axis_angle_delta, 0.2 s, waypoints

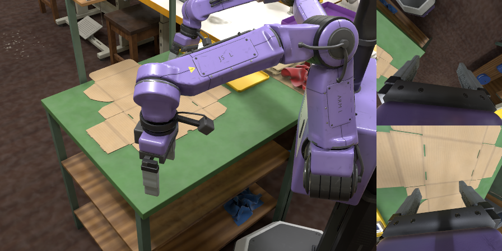R 559 -271 119, 20 27 -94, 34 88 32, 94. L 415 359 277, 0 0 -100, 0 100 0, 94. Base. Camera 226 894 884, 18 -74 -65, -96 -26 3

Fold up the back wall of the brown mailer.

right position: 1.3 -5.9 -1.0; rotation: -0.76 0.07 -0.65 13.9
left position: 0.0 0.0 0.0
